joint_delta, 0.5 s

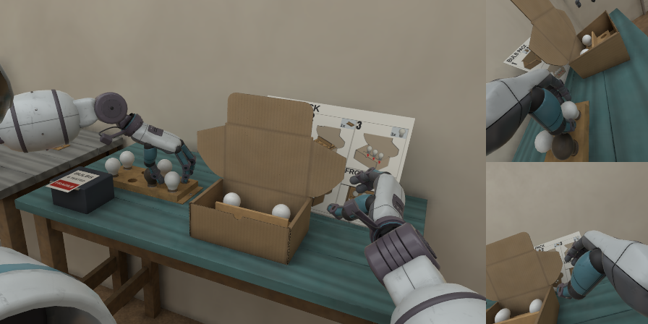R joints 69 65 -31 116 30 -20 93, 816 -257 172, 52 75 -42, 83 -32 46, 60, tips 21 18 153, 30 98 155, 6 98 154. L joints 114 55 -74 90 97 -49 -33, 876 248 65, 24 -6 -97, -50 85 -18, 47, tips 21 -24 153, 34 -91 155, 9 -92 155. Torso joints 274. Base. Camera 23 -446 561, 81 45 -38, 49 -87 3

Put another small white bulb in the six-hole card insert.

R500500500500500500500499t500500500i500500500m500500500 L500500500501499500501488t500494500i500507500m500505500
